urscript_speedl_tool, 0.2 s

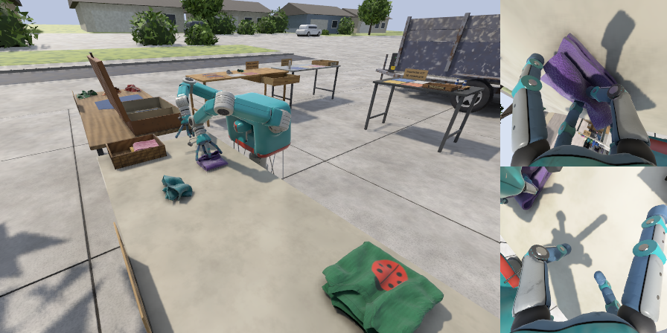R -372 554 1404, 23 91 -34, -52 41 75, 52, tips 0 -33 123, 96 0 109, 0 33 123, -96 0 108. L -236 600 1207, 35 80 -49, -46 60 66, 3, tips 0 14 121, 75 0 122, 0 -3 125, -75 0 122. Base. Camera 640, 0 49 87, 100 1 0

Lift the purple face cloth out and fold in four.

speedl(in_tool([0.000, 0.000, 0.000, 0.00, 0.00, 0.00]), a=5) # right
rq_move(149) # right
set_thumb([0.000, 0.000, 0.000]) # right
set_index([0.000, 0.000, 0.000]) # right
set_middle([0.000, 0.000, 0.000]) # right
set_ring([0.000, 0.000, 0.000]) # right
speedl(in_tool([0.000, 0.015, 0.006, 0.00, 0.00, 0.00]), a=5) # left
rq_move(255) # left
set_thumb([0.000, 0.051, 0.031]) # left
set_index([0.048, 0.000, -0.025]) # left
set_middle([0.000, -0.119, 0.066]) # left
set_ring([-0.063, 0.000, -0.035]) # left
set_base([0.000, 0.000, 0.00])
